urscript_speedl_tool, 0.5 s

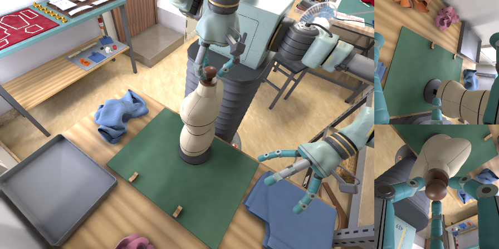R 79 309 397, 0 100 0, -98 0 21, 41, tips 0 -29 147, 25 14 147, -24 14 146. L 255 459 153, -71 64 -31, -58 -77 -25, 142, tips 0 88 143, 76 -43 144, -76 -43 144. Base. Camera 767, 5 82 58, 100 -6 0

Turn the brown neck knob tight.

speedl(in_tool([0.000, 0.000, -0.001, 0.00, -0.01, -1.94]), a=5) # right
rq_move(181) # right
set_thumb([0.000, 0.000, 0.000]) # right
set_index([0.000, 0.000, 0.000]) # right
set_middle([0.000, 0.000, 0.000]) # right
speedl(in_tool([0.000, 0.000, 0.000, 0.00, 0.00, 0.00]), a=5) # left
rq_move(0) # left
set_thumb([0.000, 0.000, 0.000]) # left
set_index([0.000, 0.000, 0.000]) # left
set_middle([0.000, 0.000, 0.000]) # left
set_base([0.000, 0.000, 0.000])
